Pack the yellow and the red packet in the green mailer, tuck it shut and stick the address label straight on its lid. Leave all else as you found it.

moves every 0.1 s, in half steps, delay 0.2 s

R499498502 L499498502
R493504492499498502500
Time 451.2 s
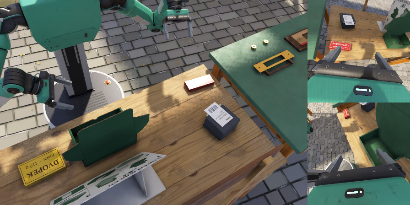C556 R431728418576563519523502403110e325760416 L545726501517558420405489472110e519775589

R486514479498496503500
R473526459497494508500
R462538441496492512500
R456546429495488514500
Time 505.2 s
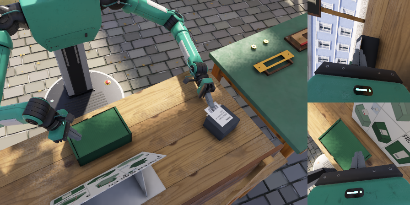C556 R442743377550587500499501400000e342747405 L583763430521514403491599513000e541761572

L437454490511504509500
L410470479511504506500
L398478475511504506500
L394482474510504507500
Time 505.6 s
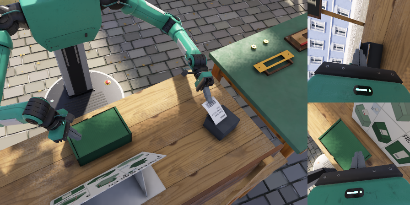C556 R442742378550587500499501400000e342747405 L573754428519522404486597520000e538767567

L394482474508506506500e473540447
L394484474508506506500
L394484474508504506500
L394484474510504507500
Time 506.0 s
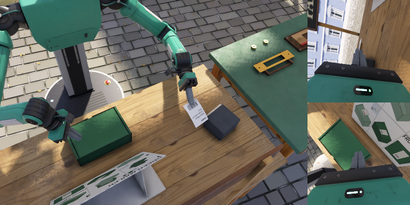C556 R442742378550587500499501400000e342747405 L550750422515530406482595527000e532775557

L394484474510506507500
L397482474508506506500e473518427
L395480475508504506500e468518420
L394480474508504506500e468514417
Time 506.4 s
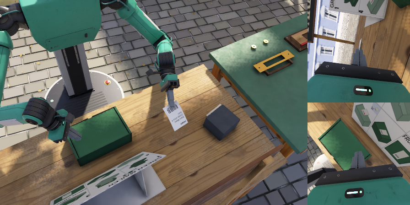C556 R442742377550587500499501400000e342747405 L525747415510537408478591534000e526780542

L395480475510506507500e466508416
L397480474510506507500e463504414
L395482475511504506500e458502413
L395486475511504506500e453498414
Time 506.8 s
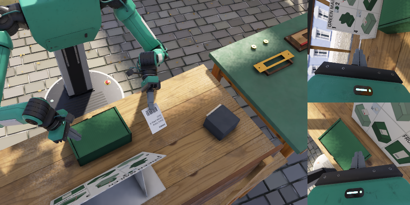C556 R442742377550587500499501400000e342747405 L502742409505543410475588541000e519782524

L395488475510504507500e449496418
L395492475511506509500e444496422
L394498474511506509500e448490430
L394504474511504509500e469478436
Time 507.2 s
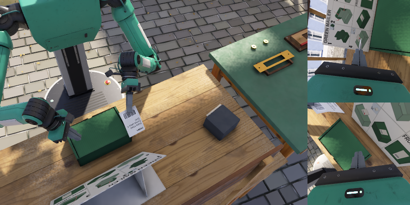C556 R442742377550587500499501400000e342747405 L482740404501549413472584547000e508782506

L395508475511504509500e483470439
L401510477512506507500e481472445
L422510483508506506500e479480459
L444508490506504505500e485488473
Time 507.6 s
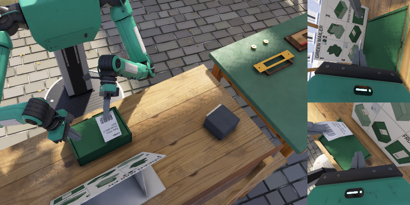C556 R442742377550586500499501400000e342747405 L456742397495558418469577556000e501777492

L472504497
hold
L500498503
hold
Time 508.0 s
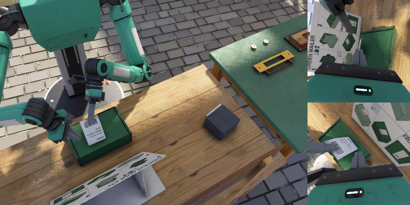C556 R442742377550586500499501400000e342747405 L449743395493560420468574559000e499775489

hold
hold
L502498504
L505500504
